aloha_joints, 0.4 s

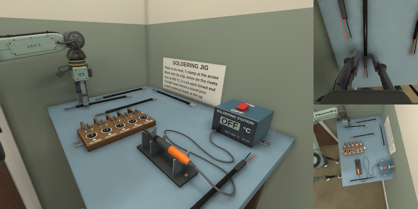R joints -103 102 80 103 -104 -97 6, 540 367 30, 0 0 -100, -15 -99 0, 36. Torso joints 524. Base. Camera 325 -343 283, 62 68 -38, 74 -68 0
[-1.793, 1.782, 1.392, 1.804, -1.821, -1.692, 0.105, 0.30, 0.524, 0.000, 0.000, 0.000]

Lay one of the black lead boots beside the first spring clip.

[-1.793, 1.769, 1.404, 1.812, -1.806, -1.683, 0.095, 0.00, 0.524, 0.000, 0.000, 0.000]
